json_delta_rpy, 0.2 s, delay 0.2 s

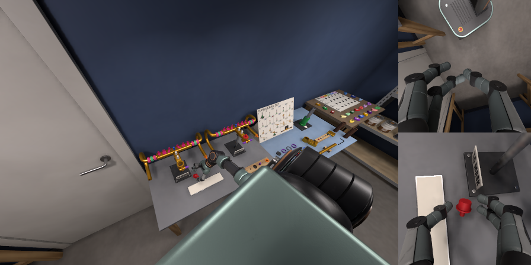R 444 -278 843, 27 47 -84, 95 -28 15, 45, tips 0 -32 145, 12 31 147, -12 31 147. L 193 268 943, -2 -2 -100, -81 58 0, 8, tips 0 6 144, 12 -33 146, -12 -5 145. Base. Head -38 47. Camera 114 -49 1693, 54 -42 -73, -61 -79 0

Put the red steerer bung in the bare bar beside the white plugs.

{"right": {"position": {"x": 0.9, "y": 1.0, "z": -2.3}}}
